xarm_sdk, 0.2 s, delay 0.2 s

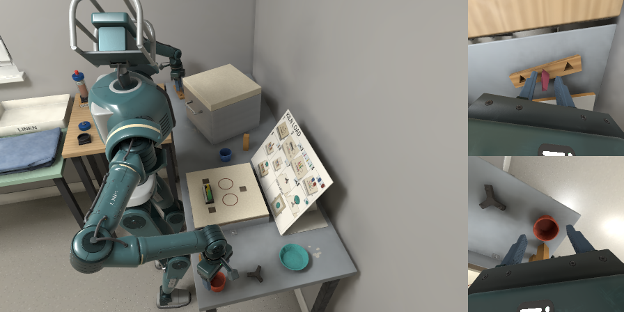R 225 -484 75, 1 0 -100, -76 -66 -1, 78. L 211 724 39, 0 0 -100, 33 94 0, 35. Base. Camera 176 -957 1038, 16 71 -69, 98 -21 0
right.set_servo_cartesian([224.9, -484.2, 75.1, -179.6, -0.5, -49.1])
right.set_gripper_position(605)
left.set_servo_cartesian([210.6, 723.8, 38.8, 179.8, 0.0, 160.6])
left.set_gripper_position(268)
base.move(0.0, 0.0, 0.0)

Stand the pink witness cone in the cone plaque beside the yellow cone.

right.set_servo_cartesian([225.0, -484.1, 75.0, -179.6, -0.5, -49.1])
left.set_servo_cartesian([210.2, 723.8, 30.4, 179.8, 0.0, 160.7])
base.move(0.0, 0.1, 0.0)
